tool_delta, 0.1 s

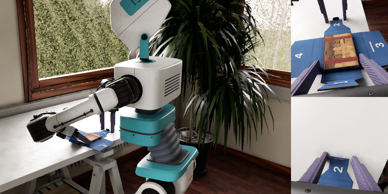R -202 683 1693, 0 100 0, 82 0 -57, 64. L -322 676 1524, 43 66 62, 82 0 -57, 104. Base. Camera 695, 1 28 96, 100 -2 0

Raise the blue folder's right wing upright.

R499500502500500500481 L492502505500498500499 B500500500
